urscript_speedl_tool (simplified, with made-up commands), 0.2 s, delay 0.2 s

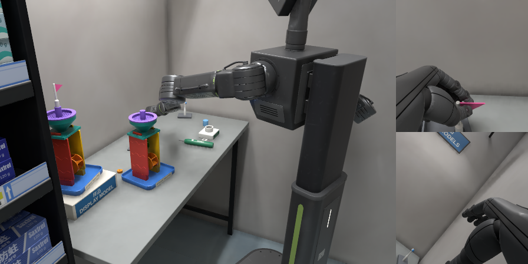R 385 318 1545, -71 65 28, -60 -76 24, 81, tips 13 -10 103, 18 89 104, 3 90 105, -11 90 102, -24 88 86. L -221 582 1506, -9 75 65, 99 13 -1, 0, tips 13 -34 104, 21 -42 105, 5 -43 105, -8 -34 54, -18 -33 49. Base. Camera 675, 0 40 92, 100 -1 0

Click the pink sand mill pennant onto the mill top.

right: speedl(in_tool([0.000, 0.000, 0.000, 0.00, 0.00, 0.00]), a=5)
right: rq_move(0)
right: set_thumb([0.000, 0.000, 0.000])
right: set_index([0.000, 0.000, 0.000])
right: set_middle([0.000, 0.000, 0.000])
right: set_ring([0.000, 0.000, 0.000])
right: set_little([0.000, 0.000, 0.000])
left: speedl(in_tool([0.038, -0.008, -0.052, 0.00, 0.00, 0.00]), a=5)
left: rq_move(255)
left: set_thumb([0.000, 0.000, 0.000])
left: set_index([0.000, 0.000, 0.000])
left: set_middle([0.000, 0.000, 0.000])
left: set_ring([0.000, 0.000, -0.005])
left: set_little([0.000, 0.002, -0.007])
set_base([0.000, 0.000, 0.00])
